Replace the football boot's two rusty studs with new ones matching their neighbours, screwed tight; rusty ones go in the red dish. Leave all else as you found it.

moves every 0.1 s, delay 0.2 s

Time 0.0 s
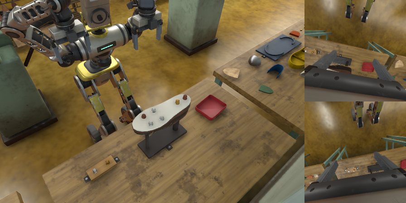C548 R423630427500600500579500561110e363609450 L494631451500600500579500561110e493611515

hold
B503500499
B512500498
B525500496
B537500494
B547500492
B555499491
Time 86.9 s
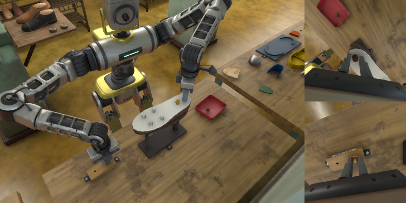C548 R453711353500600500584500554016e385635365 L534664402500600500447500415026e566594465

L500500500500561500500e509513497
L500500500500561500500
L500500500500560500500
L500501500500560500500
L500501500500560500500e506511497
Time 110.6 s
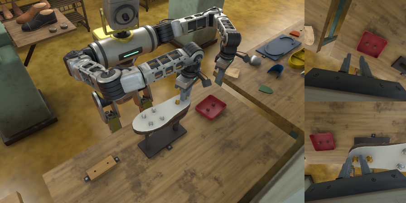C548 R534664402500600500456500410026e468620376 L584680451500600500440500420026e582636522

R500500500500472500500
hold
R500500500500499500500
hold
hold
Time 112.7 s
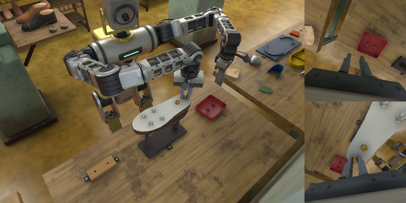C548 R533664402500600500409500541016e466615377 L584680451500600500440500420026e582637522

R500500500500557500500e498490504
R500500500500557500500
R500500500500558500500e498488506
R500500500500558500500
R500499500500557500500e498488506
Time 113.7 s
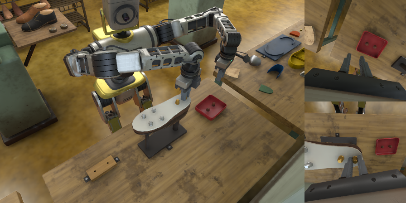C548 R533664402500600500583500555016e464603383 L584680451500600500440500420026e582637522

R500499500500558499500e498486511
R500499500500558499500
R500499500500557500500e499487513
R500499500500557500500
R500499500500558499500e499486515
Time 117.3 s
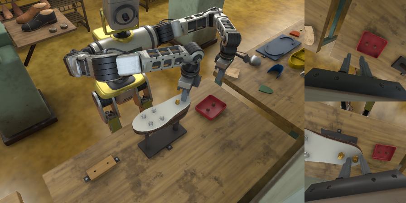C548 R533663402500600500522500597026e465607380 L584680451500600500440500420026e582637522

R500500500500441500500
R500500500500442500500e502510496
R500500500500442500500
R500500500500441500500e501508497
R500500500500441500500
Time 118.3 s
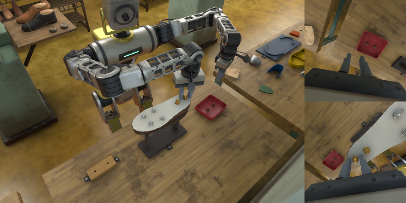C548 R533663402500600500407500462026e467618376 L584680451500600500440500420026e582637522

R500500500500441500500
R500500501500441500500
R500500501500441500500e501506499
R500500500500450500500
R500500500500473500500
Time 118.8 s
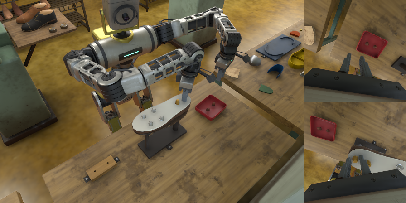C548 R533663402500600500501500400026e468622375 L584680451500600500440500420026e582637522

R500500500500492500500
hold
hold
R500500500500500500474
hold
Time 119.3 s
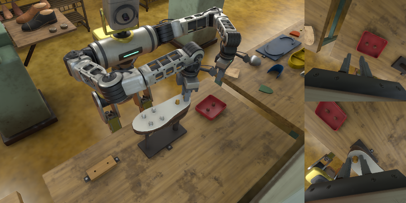C548 R533663402500600500516500401023e468623375 L584680451500600500440500420026e582637522

hold
hold
R500500500500509500500
R500500500500532500500
R500500500500551500500e498493501
R500500500500557500500
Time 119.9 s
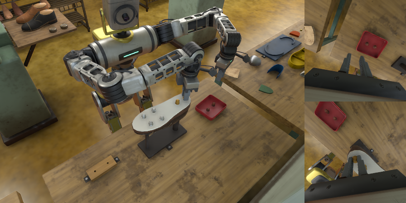C548 R533663402500600500505500400014e468622375 L584680451500600500440500420026e582637522

R500500500500558500500
R500500500500559500500e498492501
R500500500500559500500
R500500500500559500500e497491502
R500500500500559500500
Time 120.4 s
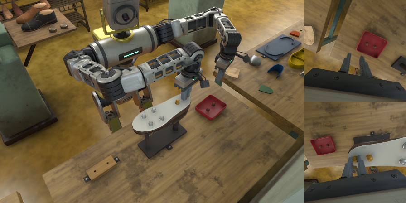C548 R533663402500600500415500448014e467618376 L584680451500600500440500420026e582636522

R500500500500559500500e497491502
R500500500500558500500
R500500500500558500500e498490503
R500501500500559500500
R500501500500559500500e498489504
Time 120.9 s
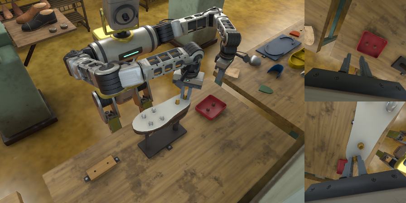C548 R533663402500600500420500560014e466613377 L584680451500600500440500420026e582637522

R500501500500559500500
R500501500500559500500e498488506
R500501500500559500500
R500501500500558500500
R500501500500558500500e499488507
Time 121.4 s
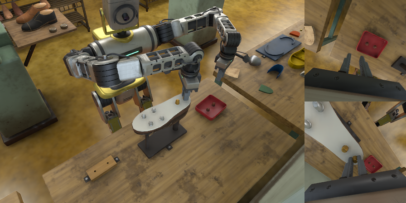C548 R533663402500600500517500599014e465608380 L584680451500600500440500420026e582637522

R500501500500559500500
R500501500500559500500e499487509
R500501500500558500500
R500501500500558500500e499487511
R500501500500559500500
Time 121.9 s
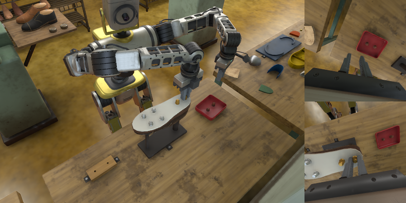C548 R533663402500600500591500541014e464601384 L584680451500600500440500420026e582637522

R500501500500559500500e499487513
R500501500500559500500
R500501500500559500500e500487515
R500501500500558500500
R500501500500549500500
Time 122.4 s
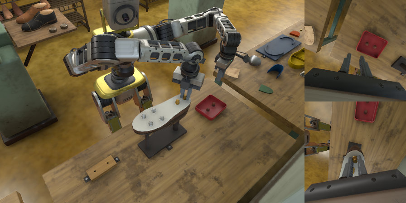C548 R533664402500600500571500429014e464594391 L584680451500600500440500420026e582637522

R500501500500527500500
R500501500500509500500
R500501500500501500500
hold
R500501500500499500512
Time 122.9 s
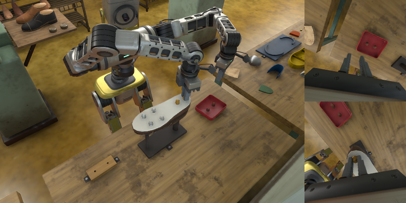C548 R533664402500600500532500405014e464592394 L584680451500600500440500420026e582637522

hold
hold
hold
R500499500500491500500e500499500
R500500500500470500500
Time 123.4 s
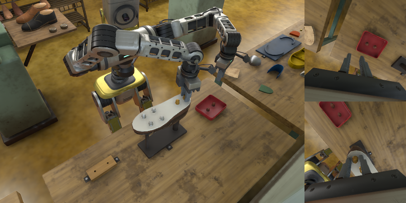C548 R533664402500600500534500406026e464592394 L584680451500600500440500420026e582637522

R500500500500452500500
R500500499500445500500e500512486
R500500499500444500500
R501500501500444500500e501512488
R500500500500444500500
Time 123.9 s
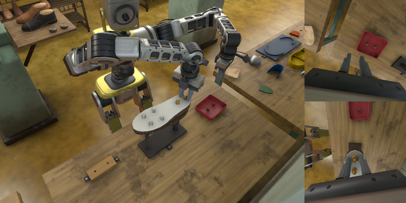C548 R533664402500600500591500458026e464597388 L584680451500600500440500420026e582637522

R500500500500444500500e501512490
R500500500500444500500
R500500500500444500500
R500500500500444500500e501511492
R500500500500444500500
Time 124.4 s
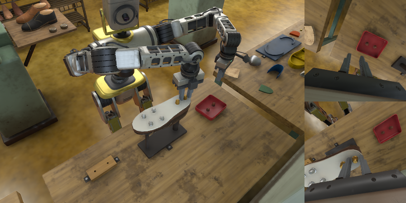C548 R533664402500600500575500566026e464604382 L584680451500600500440500420026e582637522

R500500500500444500500e502510494
R500500500500445500500
R500500500499445500500
R500501500499444500500e502510496
R500500500500444500500
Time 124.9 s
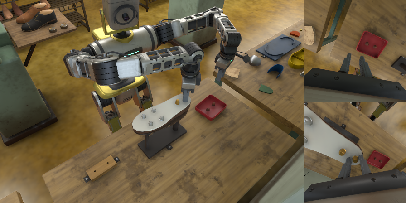C548 R533664402500600500492500600026e465610379 L584680451500600500440500420026e582637522

R500500500500444500500e502508497
R500500500500444500500
R500500500500444500500
R500500500500444500500e502508497
R500500500499444500500
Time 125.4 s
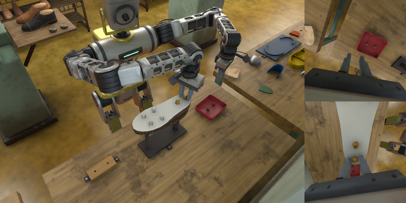C548 R533664402500600500410500544026e466615377 L584680451500600500440500420026e582637522

R500500500500444500500
R500501500500444500500e501508498
R500500500500444500500
R500499500499444500500
R500500500500453500500e501504499
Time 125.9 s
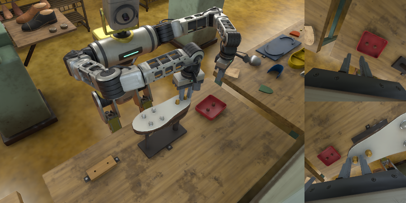C548 R533664402500600500417500444026e467619376 L584680451500600500440500420026e582637522

R500501500500474500500
hold
R500500500500499500500
hold
hold
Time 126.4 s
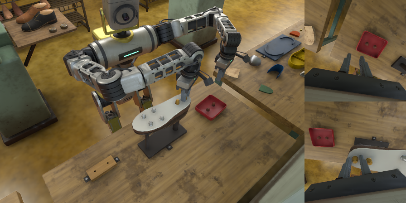C548 R533664402500600500449500414026e467620375 L584680451500600500440500420026e582637522

hold
hold
R500501500
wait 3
R500500500500500500474
hold
hold
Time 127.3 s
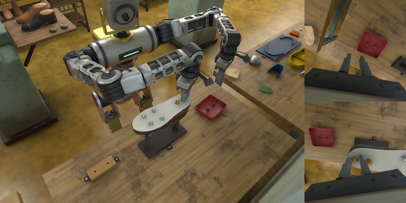C548 R533664402500600500448500414024e467621375 L584680451500600500440500420026e582637522

hold
R500500500500509500500
R500500500500530500500
R500500500500548500500
R500500500500555500500e498492502
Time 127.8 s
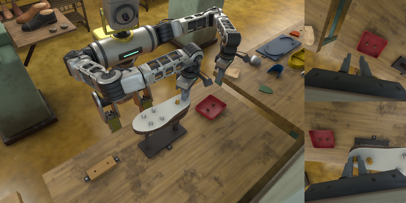C548 R533664402500600500433500426015e467620375 L584680451500600500440500420026e582637522

R500501500500557500500
R500501500500557500500e498491502
R500501500500557500500
R500501500500557500500e498491503
R500501500500556500500
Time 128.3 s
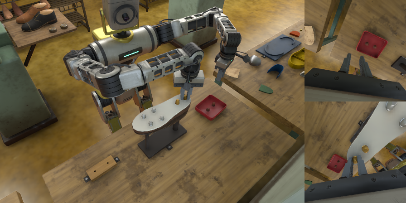C548 R533664402500600500405500531014e466616376 L584680451500600500440500420026e582637522

R501501500500556500500
R501501500500557500500e498490504
R501501500500557500500
R501501500500557500500e498489504
R501501500500557500500
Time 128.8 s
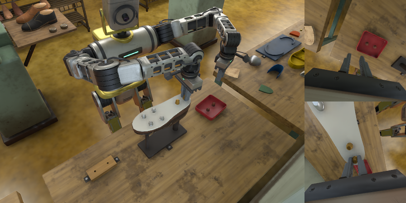C548 R533664402500600500470500595014e466611378 L584680451500600500440500420026e582637522

R501501500500556500500e498488506
R501501500500556500500
R501501500500557500500
R500501500500558500500e498487508
R500502500500560500500
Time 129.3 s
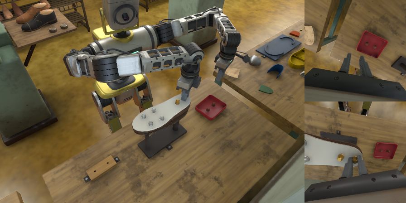C548 R534664402500600500573500568017e465606381 L584680451500600500440500420026e582637522

R500502501500560500500
R500502500500560500500e498487511
R500502501500560500500
R500502501500552500500
R501502500500530500500
